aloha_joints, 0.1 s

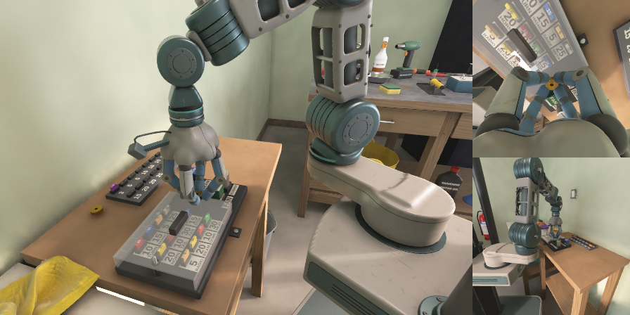R joints 8 -70 5 116 0 59 112, 375 261 68, 0 -1 -100, 65 -76 0, 18, tips 0 -18 156, 19 0 157, 0 20 156, -18 0 157. Torso joints 528. Base. Camera 20 482 387, 63 -60 -50, -69 -72 -2
[0.139, -1.225, 0.091, 2.025, 0.002, 1.031, 1.949, 0.11, 0.000, -0.018, 0.156, 0.019, 0.000, 0.157, 0.000, 0.020, 0.156, -0.018, 0.000, 0.157, 0.528, 0.000, 0.000, 0.000]

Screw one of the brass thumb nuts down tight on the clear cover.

[0.123, -1.204, 0.078, 2.039, 0.004, 1.027, 2.475, 0.02, 0.000, 0.006, 0.141, -0.018, 0.000, 0.130, 0.000, -0.017, 0.130, 0.019, 0.000, 0.130, 0.529, 0.000, 0.000, 0.000]
